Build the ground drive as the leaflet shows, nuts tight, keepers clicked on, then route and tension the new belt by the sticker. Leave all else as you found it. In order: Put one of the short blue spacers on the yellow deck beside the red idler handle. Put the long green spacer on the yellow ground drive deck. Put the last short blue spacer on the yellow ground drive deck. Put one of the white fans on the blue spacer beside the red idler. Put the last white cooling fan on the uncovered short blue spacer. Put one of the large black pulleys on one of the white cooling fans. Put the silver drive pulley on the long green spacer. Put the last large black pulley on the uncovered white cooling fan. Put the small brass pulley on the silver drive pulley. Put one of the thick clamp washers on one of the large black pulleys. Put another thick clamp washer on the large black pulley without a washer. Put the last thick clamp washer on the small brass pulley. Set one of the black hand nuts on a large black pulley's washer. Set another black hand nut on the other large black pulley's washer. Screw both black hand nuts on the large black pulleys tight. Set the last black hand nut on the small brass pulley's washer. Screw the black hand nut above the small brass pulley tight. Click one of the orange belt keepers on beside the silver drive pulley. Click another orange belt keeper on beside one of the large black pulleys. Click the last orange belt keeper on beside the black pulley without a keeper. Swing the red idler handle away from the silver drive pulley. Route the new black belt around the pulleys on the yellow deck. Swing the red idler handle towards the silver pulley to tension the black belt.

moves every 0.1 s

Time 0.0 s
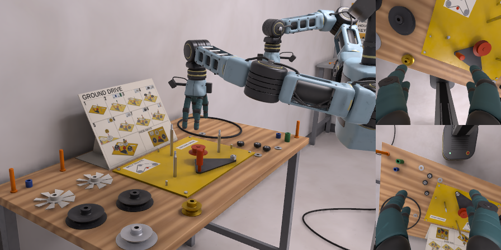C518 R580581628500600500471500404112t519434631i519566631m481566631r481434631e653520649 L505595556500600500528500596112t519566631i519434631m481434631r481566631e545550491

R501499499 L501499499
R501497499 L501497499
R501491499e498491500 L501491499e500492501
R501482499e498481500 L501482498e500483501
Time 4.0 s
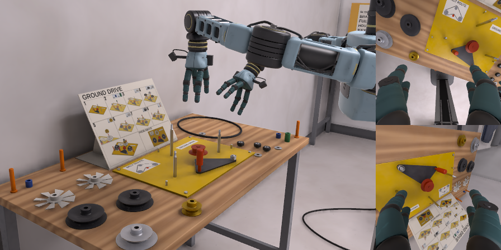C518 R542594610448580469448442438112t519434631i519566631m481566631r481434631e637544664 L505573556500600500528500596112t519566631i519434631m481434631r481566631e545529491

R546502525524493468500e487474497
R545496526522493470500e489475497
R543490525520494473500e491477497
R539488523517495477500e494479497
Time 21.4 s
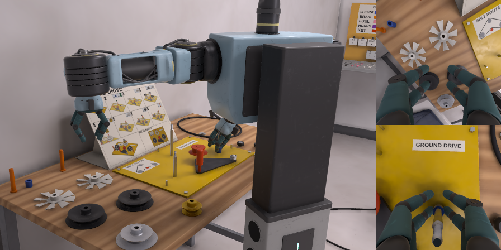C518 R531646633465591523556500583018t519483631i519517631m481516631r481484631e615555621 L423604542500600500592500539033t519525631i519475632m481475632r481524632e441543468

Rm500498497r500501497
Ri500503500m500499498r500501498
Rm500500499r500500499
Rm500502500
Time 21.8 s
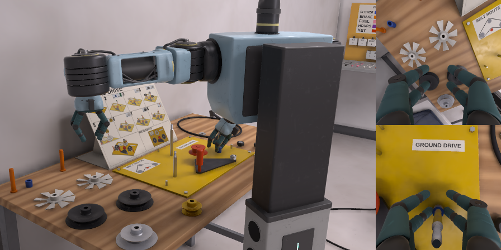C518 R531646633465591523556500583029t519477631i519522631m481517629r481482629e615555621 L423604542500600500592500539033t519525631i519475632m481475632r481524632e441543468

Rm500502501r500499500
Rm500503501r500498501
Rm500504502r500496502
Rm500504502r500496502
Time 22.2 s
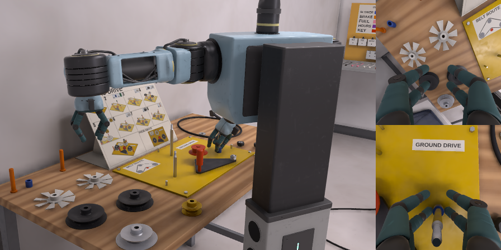C518 R531646633465591523556500583029t519477631i519523631m481520630r481480630e615555621 L423604542500600500592500539033t519525631i519475632m481475632r481524632e441543468

hold
hold
R501492499t500497500i500503500m500503500r500496500
R501482499m500503500
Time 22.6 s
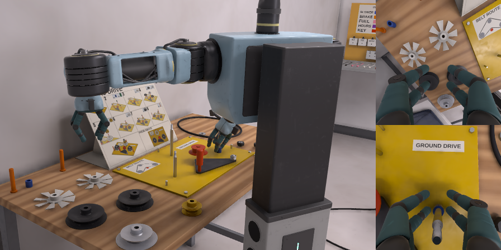C518 R531645633465591523556500583030t519477631i519523631m481523631r481477631e615555621 L423604542500600500592500539033t519525631i519475632m481475632r481524632e441543468

R501467500
R502454500r500499500
R505445501e515471500
R511445504501499500500e521469498
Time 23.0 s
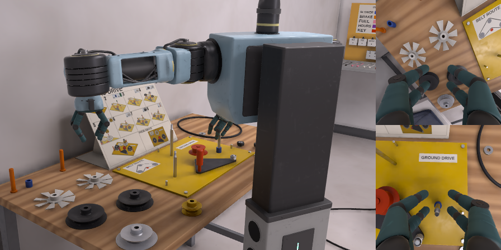C518 R532629633465590524556500583035t519474631i519525631m481525631r481474631e620548621 L423604542500600500592500539033t519525631i519475632m481475632r481524632e441543468

R526462512501497502500e535477492
R543482521501496503500e548488485
R555496527502495505500e555496478
R559501529502495505500
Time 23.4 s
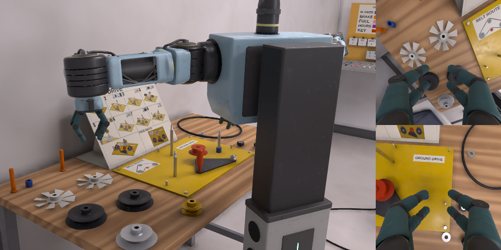C518 R545622640460589524552501585035t519474631i519525631m481525631r481474631e634542617 L423604542500600500592500539033t519525631i519475632m481475632r481524632e441543468

R560503529502494505500
R559503529503494505500
R559503529503494505500
R559503528503495504500
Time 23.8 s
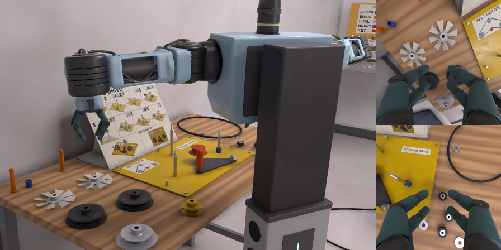C518 R566623650453585523546501589035t519474631i519526631m481525631r481474631e651543605 L423604542500600500592500539033t519525631i519475632m481475632r481524632e441543468

R559503529503495504500
R559503529503494504500
R559503530503494505500
R559503529502494505500
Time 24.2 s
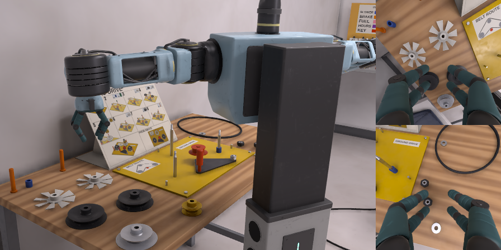C518 R586624660447582522540501592035t519474631i519526631m481525631r481474631e659545596 L424604542500600500592500539033t519525631i519475632m481475632r481524632e440543468

R559503529503494505500
R558503529503494505500
R556505528503494505500
R550507525503495505500
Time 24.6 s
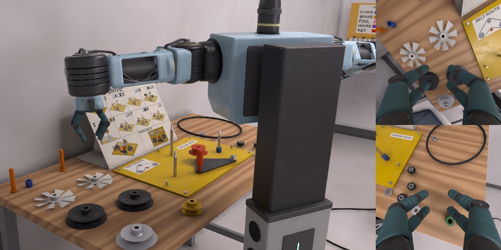C518 R606626669441578520533501594035t519474631i519526631m481525631r481474631e660546594 L424604542500600500592500539033t519525631i519475632m481475632r481524632e440543468

R535512517
R520515510502498501500
R508513503
hold
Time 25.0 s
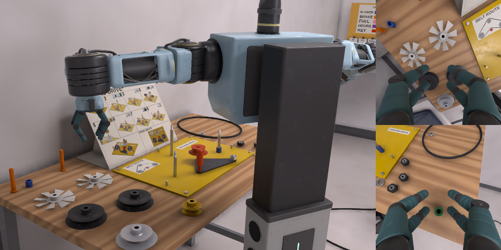C518 R613631673439577520531500595035t519474631i519526631m481525631r481474631e658548597 L424604542500600500592500539033t519525631i519475632m481475632r481524632e440543468

hold
hold
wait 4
R499499499
hold
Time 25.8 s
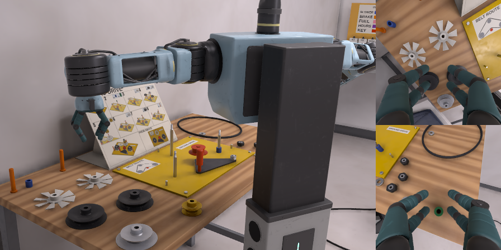C518 R613631673439577520531500595035t519474631i519526631m481525631r481474631e658548597 L424604542500600500592500539033t519525631i519475632m481475632r481524632e440543468

R499499499
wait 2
R500505499
R501512498
R501520498
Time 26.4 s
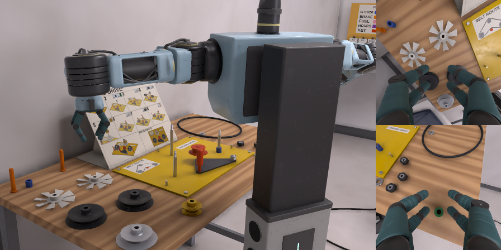C518 R612632672439577520531500595035t519474631i519526631m481525631r481474631e657549598 L424604542500600500592500539033t519525631i519475632m481475632r481524632e440543468

R501524498
R500524499
R500520499
R500512499
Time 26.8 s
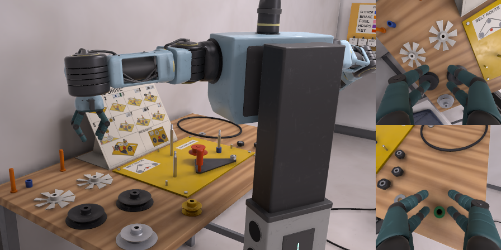C518 R613640672439577520531500595035t519474631i519526631m481525631r481474631e654553600 L424604542500600500592500539033t519525631i519475632m481475632r481524632e440543468

hold
R501501499
Rt500505500i500494500m500495500r500505500
hold
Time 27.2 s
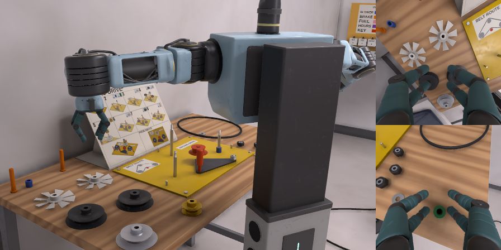C518 R613642672439577520531500595033t519475631i519525631m481525631r481475631e654553601 L424604542500600500592500539033t519525631i519475632m481475632r481524632e440543468

Rt500505500i500494500m500495500e501504498
Rt500505500i500495500m500495500r500505500
Rt500504500m500495500r500505500
Rt500504499i500492498m500493498r500507498
